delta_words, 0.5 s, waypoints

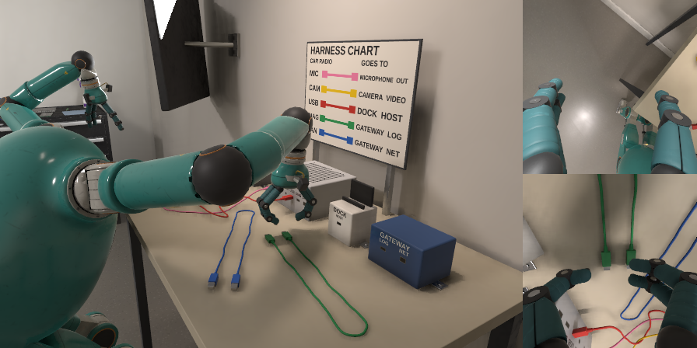R 59 388 814, -7 100 -3, -93 -8 -35, 47, tips 0 -33 129, 12 32 131, -12 31 130. L -578 267 1388, 12 97 23, 89 0 -46, 126, tips 0 75 145, 12 -74 147, -12 -74 147. Base. Camera 432, 0 31 95, 100 0 0

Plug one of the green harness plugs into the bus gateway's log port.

R right 4 down 18 near 6 tipaway 0 close 7t500500501i500499500m500500500 L right 0 B500500500
